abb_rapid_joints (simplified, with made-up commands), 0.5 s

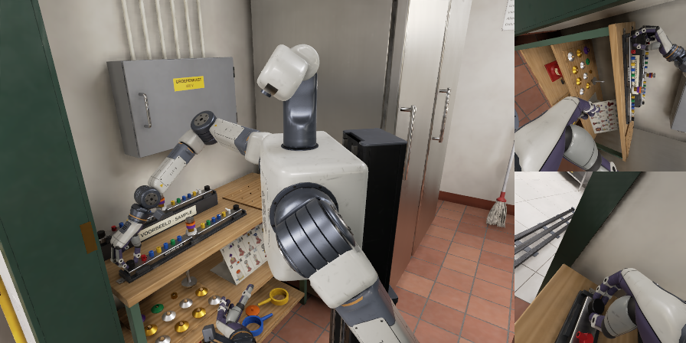R joints 105 50 -138 97 -78 16 172, 568 -243 51, 0 0 -100, 73 68 0, 19, tips 15 30 124, 23 64 125, 6 63 125, -10 43 56, -22 42 51. L joints -36 8 -15 122 77 -64 45, 216 -46 53, -29 -92 26, -64 38 66, 96, tips 15 12 123, 21 -106 124, 4 -106 125, -13 -107 122, -28 -104 102. Torso joints 692. Base. Camera 176 641 662, -5 -94 -34, -100 7 -4
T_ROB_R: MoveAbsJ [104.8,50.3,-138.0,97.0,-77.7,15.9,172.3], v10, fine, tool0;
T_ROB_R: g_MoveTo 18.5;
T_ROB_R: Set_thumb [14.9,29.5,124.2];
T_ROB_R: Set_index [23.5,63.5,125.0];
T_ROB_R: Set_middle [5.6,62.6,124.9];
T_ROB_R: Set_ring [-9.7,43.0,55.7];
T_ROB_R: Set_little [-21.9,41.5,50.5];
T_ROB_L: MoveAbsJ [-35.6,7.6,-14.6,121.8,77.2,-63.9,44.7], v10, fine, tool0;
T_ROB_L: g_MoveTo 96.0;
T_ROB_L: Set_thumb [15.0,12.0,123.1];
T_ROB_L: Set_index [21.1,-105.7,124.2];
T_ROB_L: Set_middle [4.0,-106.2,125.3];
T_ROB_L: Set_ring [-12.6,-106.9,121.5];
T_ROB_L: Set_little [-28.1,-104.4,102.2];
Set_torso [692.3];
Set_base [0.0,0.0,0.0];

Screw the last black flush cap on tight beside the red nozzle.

T_ROB_R: MoveAbsJ [92.2,54.1,-118.5,90.9,-64.1,30.9,140.9], v200, fine, tool0;
T_ROB_R: g_MoveTo 25.5;
T_ROB_R: Set_thumb [15.0,25.0,124.7];
T_ROB_R: Set_index [23.4,67.6,125.2];
T_ROB_R: Set_middle [5.5,66.8,125.3];
T_ROB_R: Set_ring [-9.8,43.3,55.6];
T_ROB_R: Set_little [-21.2,40.7,51.0];
T_ROB_L: MoveAbsJ [-35.5,7.7,-14.7,121.8,77.2,-63.9,44.8], v10, fine, tool0;
